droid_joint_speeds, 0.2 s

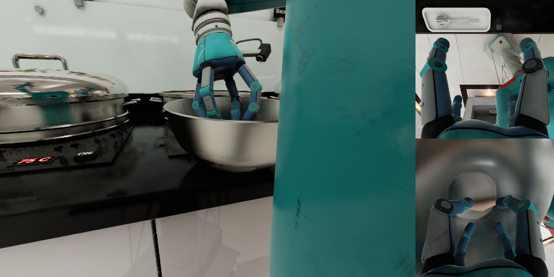R joints 120 105 -115 141 -57 80 138, 227 -325 939, -30 18 -94, 3 98 18, 51, tips 0 -32 123, 32 0 123, 0 32 123, -33 0 123. L joints 139 29 -94 64 -42 98 -28, 419 -2 1173, 0 0 -100, 0 -100 0, 126, tips 0 73 123, 73 0 123, 0 -73 123, -73 0 123. Torso joints 358. Camera 124 -81 992, 47 -82 -31, -87 -50 0

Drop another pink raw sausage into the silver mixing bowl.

[0.29, 0.19, 0.38, -0.30, 0.24, 0.62, -0.10, 0.59, 0.000, 0.000, 0.000, 0.000, 0.000, 0.000, 0.000, 0.000, 0.000, 0.000, 0.000, 0.000, 0.00, -0.01, 0.00, -0.01, 0.00, 0.00, -0.01, 0.00, 0.000, 0.000, 0.000, 0.000, 0.000, 0.000, 0.000, 0.000, 0.000, 0.000, 0.000, 0.000, 0.000]
